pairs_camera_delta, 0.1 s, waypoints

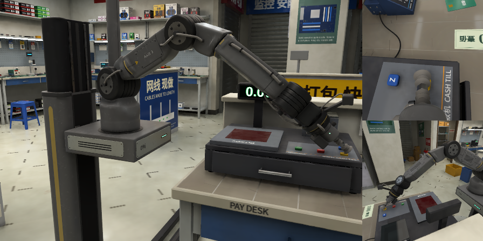R 430 77 768, 76 65 4, -11 20 -97, 40. Camera 327, 0 -98 -20

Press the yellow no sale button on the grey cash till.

position x=+0 y=+4 z=+1 rotation rx=+0.4 ry=-0.4 rz=+0.3
